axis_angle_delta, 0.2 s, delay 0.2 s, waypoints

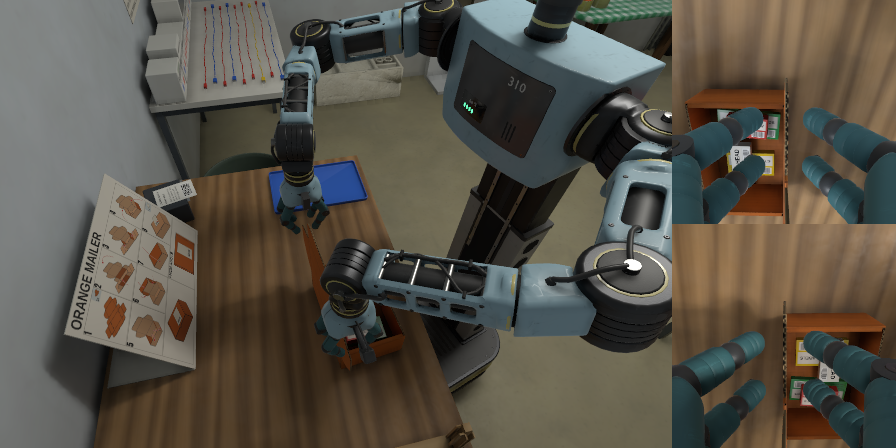R 469 -125 236, -1 0 -100, -98 18 1, 24, tips 18 -20 132, 19 20 132, -19 21 131, -19 -21 131. L 520 165 235, -1 0 -100, 98 -18 -1, 25, tips 19 20 131, 19 -21 131, -19 -21 131, -19 21 131. Base. Camera 680 408 897, -31 -57 -76, -88 48 0

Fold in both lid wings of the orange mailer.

right position: -0.3 0.1 -3.7; rotation: 0.48 0.76 -0.43 0.2; gripper: 2.0; thumb: 0.0 0.2 0.0; index: 0.0 -0.2 0.0; middle: 0.0 -0.4 0.0; ring: 0.0 0.3 0.0
left position: -0.2 0.2 -3.7; rotation: -0.53 0.51 0.68 0.2; gripper: 1.4; thumb: 0.0 -0.6 -0.1; index: 0.0 0.7 -0.2; middle: 0.0 0.8 -0.2; ring: 0.0 -0.8 -0.2
base: 0.0 -0.1 0.1
